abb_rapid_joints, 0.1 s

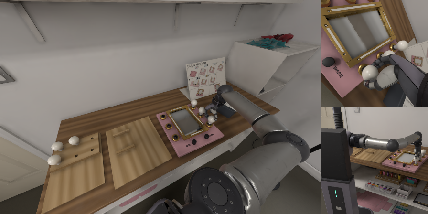R joints 87 111 92 85 -89 -80 -19, 246 -585 92, -48 0 -88, 87 -13 -48, 39, tips 11 13 104, 20 65 105, 5 65 105, -9 35 47. Torso joints 701. Base. Head -40 43. Camera 113 -57 600, 56 -47 -68, -64 -76 0
MoveAbsJ [86.6,111.3,91.9,85.4,-89.3,-79.8,-19.3], vmax, fine, tool0;
g_MoveTo 38.9;
Set_thumb [11.3,13.2,104.2];
Set_index [19.9,64.8,105.0];
Set_middle [4.7,64.6,105.1];
Set_ring [-8.5,35.3,47.5];
Set_torso [701.2];
Set_base [0.0,0.0,0.0];
Set_head [-40.1,42.9];

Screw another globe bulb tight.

MoveAbsJ [84.8,111.4,92.8,85.7,-94.7,-81.0,18.6], vmax, fine, tool0;
g_MoveTo 24.2;
Set_thumb [13.3,28.3,102.1];
Set_index [19.1,56.9,104.0];
Set_middle [4.7,57.7,103.8];
Set_ring [-8.5,35.4,47.0];
